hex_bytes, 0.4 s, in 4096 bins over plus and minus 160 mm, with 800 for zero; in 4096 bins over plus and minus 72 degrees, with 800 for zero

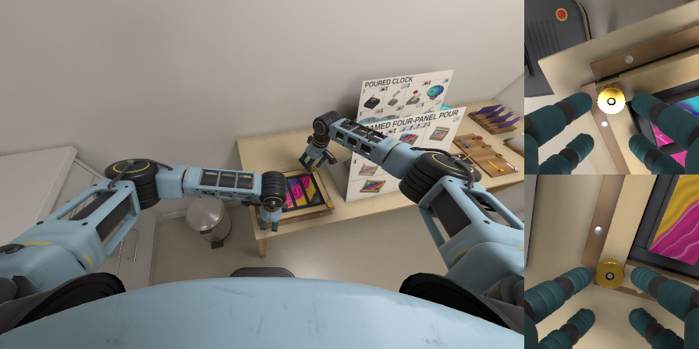R 208 604 435, 0 100 0, -86 0 -50, 28, tips 19 -22 131, 19 22 131, -19 22 131, -19 -21 131. L 28 603 201, 1 100 -1, 14 1 99, 28, tips 18 22 131, 19 -22 131, -19 -22 131, -19 22 131. Base. Head 0 57. Camera 647, 0 84 54, 100 0 0

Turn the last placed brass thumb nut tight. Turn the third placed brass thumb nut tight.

84F8B28007FD801261BF68008008008008008008008008008008008008538B37F9801808283BF8800800800800800800800800800800800800800800800800800
